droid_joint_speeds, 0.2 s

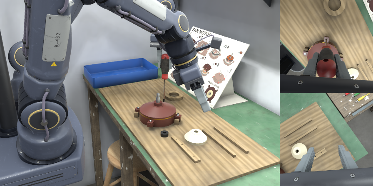R joints 8 9 10 113 130 -45 60, 465 -303 224, 38 -21 -90, -50 -87 -1, 52. L joints -6 48 29 69 141 -81 89, 547 56 209, 0 0 -100, 75 -66 -1, 33. Torso joints 513. Base. Camera 9 -875 568, 38 83 -41, 91 -42 0

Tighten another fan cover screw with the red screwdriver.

[0.00, 0.00, 0.00, 0.00, 0.00, 0.00, 0.00, 0.53, 0.22, 0.07, 0.41, 0.04, -0.28, -0.08, -2.10, 0.99, 0.000, 0.000, 0.000, 0.00]
